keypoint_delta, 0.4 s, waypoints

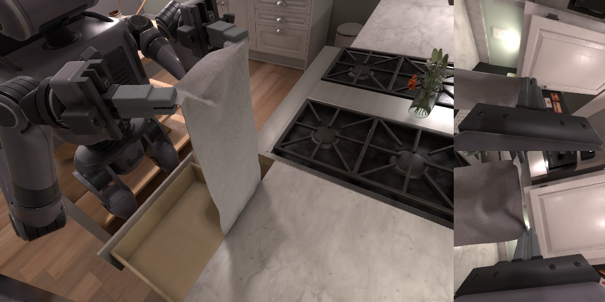R -101 184 258, 100 3 -9, 3 -100 -1, 2. L -6 183 401, 64 -9 -77, -5 -100 7, 2. Camera 1537, -10 74 66, 99 13 0

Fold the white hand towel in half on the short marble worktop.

R502492499501495499501504499 L502502499501505501501496501
